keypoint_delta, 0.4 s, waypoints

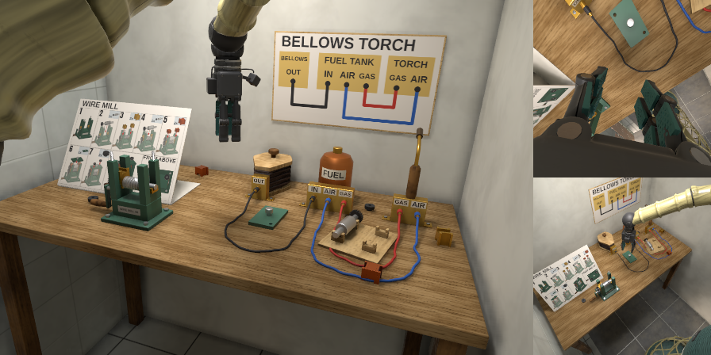R -90 219 939, -1 100 1, 25 1 -97, 54. Base. Camera 474, 1 34 94, 100 -3 0

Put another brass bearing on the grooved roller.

R619515484540501499467500499 B500500500
